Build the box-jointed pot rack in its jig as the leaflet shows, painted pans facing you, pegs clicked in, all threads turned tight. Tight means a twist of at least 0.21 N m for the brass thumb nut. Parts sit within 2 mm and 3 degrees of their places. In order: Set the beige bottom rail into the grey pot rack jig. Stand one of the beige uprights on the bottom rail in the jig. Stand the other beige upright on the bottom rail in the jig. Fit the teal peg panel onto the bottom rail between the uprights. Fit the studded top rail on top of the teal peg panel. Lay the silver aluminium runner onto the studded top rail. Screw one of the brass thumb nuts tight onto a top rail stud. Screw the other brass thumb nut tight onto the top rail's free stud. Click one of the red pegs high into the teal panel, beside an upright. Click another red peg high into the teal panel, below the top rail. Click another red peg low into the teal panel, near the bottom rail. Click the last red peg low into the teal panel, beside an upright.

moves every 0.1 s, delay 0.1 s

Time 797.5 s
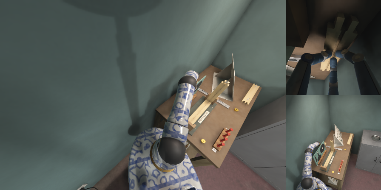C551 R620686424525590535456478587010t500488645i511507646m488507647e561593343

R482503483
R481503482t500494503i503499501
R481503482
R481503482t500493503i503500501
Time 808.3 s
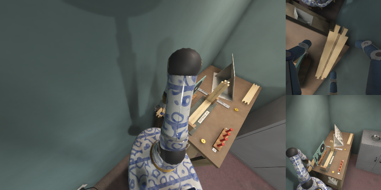C551 R544678354500599512438490578114t500435646i556532647m444533647e530542311

R514501522497489505500
R507500512499494503500
hold
hold
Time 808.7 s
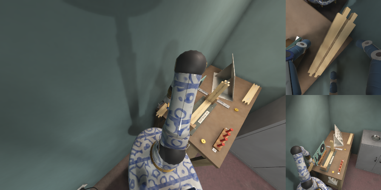C551 R549678362492599508428489569115t500434646i557533647m443533647e538546317

hold
R499511500
R499521500
R499521501
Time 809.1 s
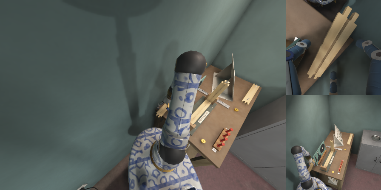C551 R548681362492599508429489569115t500434646i557533647m443533647e539547318

R500517500
R500513499499501499500
R501510499498501498500
R502506499498502498500
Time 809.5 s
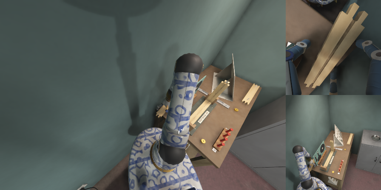C551 R548688362493599507429490570115t500434646i557533647m443533647e541552324

R503502499498503497500
R503501498498503497500
R502501498497502497500
R503501498497502497500
